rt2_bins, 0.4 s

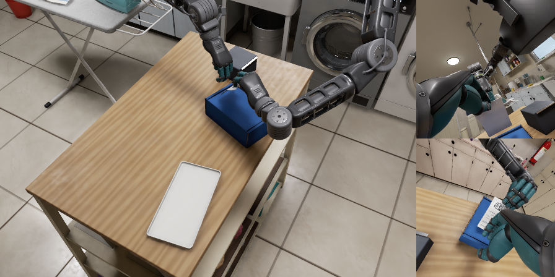R 352 -149 995, -15 -16 -98, 48 85 -21, 30, tips 15 25 124, 21 69 126, 4 70 125, -12 70 121. L 417 -42 1035, -56 -62 -54, 24 50 -83, 0, tips 15 -41 124, 20 -52 125, 5 -52 125, -13 -47 122. Base. Camera 1308 248 1837, -59 -28 -76, -41 91 -1

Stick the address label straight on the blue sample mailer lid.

0 128 133 124 128 128 128 176 128 128 128 128 128 128 128 128 128 128 128 128 132 139 107 127 125 121 255 128 128 128 128 128 128 128 128 128 128 128 128 128 128 128
